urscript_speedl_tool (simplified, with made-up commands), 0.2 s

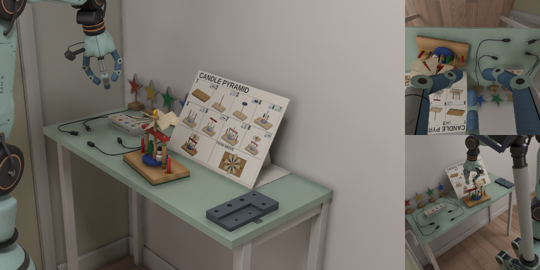R -264 459 1523, 12 97 21, -24 -17 96, 35, tips 0 -25 146, 22 12 146, -22 13 147. Base. Camera 724, 1 38 93, 100 -2 0

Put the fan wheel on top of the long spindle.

halt
